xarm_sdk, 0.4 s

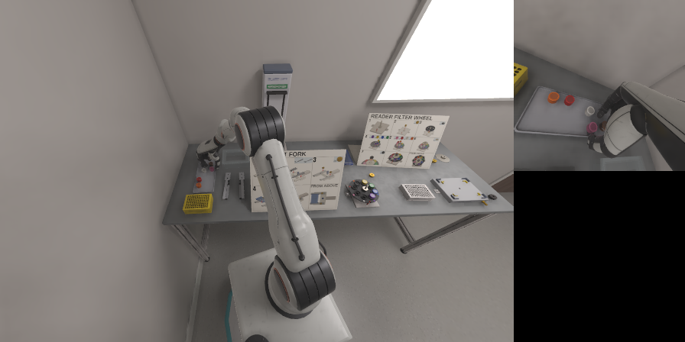R 731 177 42, 0 0 -100, 59 81 0, 27, tips 21 33 177, 22 100 178, 9 62 106, -14 57 94, -30 55 84. Base. Camera 16 133 767, 62 -20 -76, -31 -95 0
arm.set_servo_cartesian([730.7, 176.9, 41.6, -179.9, 0.0, 144.1])
arm.set_gripper_position(166)
arm.move_thumb(21.3, 32.9, 176.8)
arm.move_index(21.8, 100.0, 177.9)
arm.move_middle(9.0, 61.7, 105.6)
arm.move_ring(-14.2, 57.2, 93.9)
arm.move_little(-30.4, 55.5, 84.4)
base.move(0.0, 0.0, 0.0)

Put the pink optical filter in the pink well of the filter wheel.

arm.set_servo_cartesian([730.1, 176.8, 30.8, -179.9, 0.0, 144.1])
arm.set_gripper_position(167)
arm.move_thumb(21.5, 32.8, 176.7)
arm.move_index(21.6, 100.2, 177.8)
arm.move_ring(-14.3, 57.2, 94.0)
arm.move_little(-30.2, 55.7, 83.8)
base.move(0.1, 0.1, 0.0)
